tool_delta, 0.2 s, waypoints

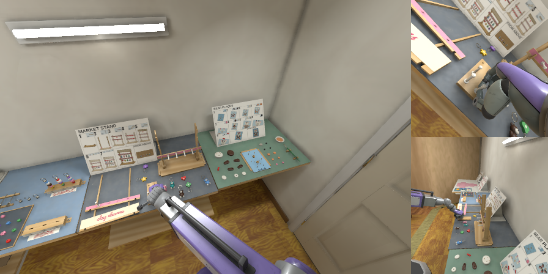R -274 862 439, 1 100 0, -47 0 89, 0, tips 17 39 103, 20 55 103, 6 35 83, -8 31 75, -17 31 66. Base. Camera 877, 0 67 74, 100 0 0

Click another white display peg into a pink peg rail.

R501500491t501506497i501494497m500498496r500499496l501500496
